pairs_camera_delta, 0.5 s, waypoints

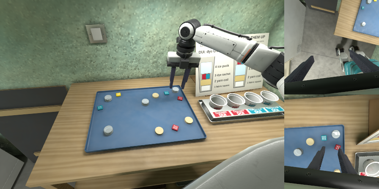R 173 -44 637, 1 73 68, 100 6 -7, 46. L -373 31 64, 0 73 68, 88 -32 34, 128. Base. Head -28 43. Camera 492, 0 -73 -68

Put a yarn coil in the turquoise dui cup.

R: position x=-100 y=+14 z=+29 rotation rx=+0.0 ry=+2.1 rz=+1.9 | L: position x=+0 y=+0 z=+0 rotation rx=+0.0 ry=+0.1 rz=+0.0 | base forward=+0 left=+0 turn_left=+0.0 | head pan=+0.1 tilt=+0.0
